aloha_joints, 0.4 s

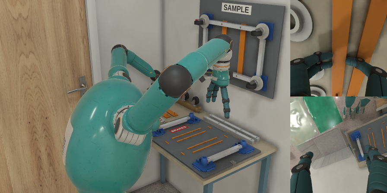R joints -4 140 51 101 139 -95 -46, 366 -243 1191, 0 0 -100, 0 100 0, 126, tips 0 -75 146, 12 74 147, -12 74 147. L joints 60 109 -85 91 -68 51 11, 320 618 805, -1 0 -100, 93 36 -1, 28, tips 0 24 129, 12 -21 130, -12 -21 130. Torso joints 445. Base. Camera -112 -1285 1691, 17 91 -38, 98 -20 -3
[1.055, 1.904, -1.483, 1.595, -1.184, 0.883, 0.197, 0.22, 0.000, 0.024, 0.129, 0.012, -0.021, 0.130, -0.012, -0.021, 0.130, -0.078, 2.440, 0.891, 1.768, 2.419, -1.657, -0.800, 1.00, 0.000, -0.075, 0.146, 0.012, 0.074, 0.147, -0.012, 0.074, 0.147, 0.445, 0.000, 0.000, 0.000]

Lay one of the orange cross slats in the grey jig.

[1.061, 1.915, -1.474, 1.601, -1.184, 0.899, 0.198, 0.10, 0.000, 0.017, 0.127, 0.012, -0.015, 0.129, -0.012, -0.016, 0.129, -0.077, 2.439, 0.891, 1.769, 2.419, -1.658, -0.800, 1.00, 0.000, -0.075, 0.146, 0.012, 0.074, 0.147, -0.012, 0.074, 0.147, 0.445, 0.000, 0.000, 0.000]
